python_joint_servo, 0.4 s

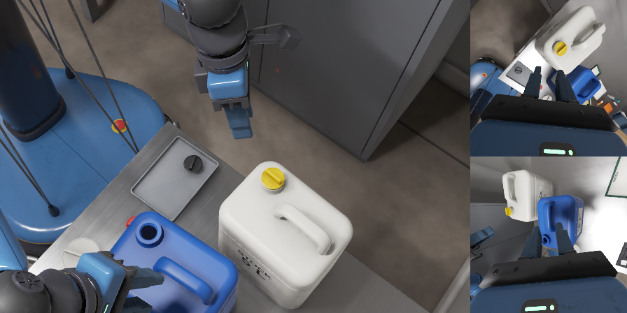R joints 11 42 70 34 -105 167, 684 -210 333, 17 51 -84, 27 -84 -46, 30. L joints -17 25 100 -3 -105 -121, 603 64 313, 33 -5 -94, 63 -73 27, 30. Torso joints 818. Camera 867 -271 1135, -26 32 -91, 73 68 3
right.servo_j([0.189, 0.729, 1.226, 0.588, -1.826, 2.915])
right.gripper.move(0.030)
left.servo_j([-0.301, 0.443, 1.739, -0.048, -1.841, -2.117])
left.gripper.move(0.030)
torso.move(0.818)

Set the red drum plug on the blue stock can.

right.servo_j([0.281, 0.727, 1.043, 0.932, -1.720, 2.954])
left.servo_j([-0.560, 0.375, 1.745, -0.162, -1.771, -1.926])
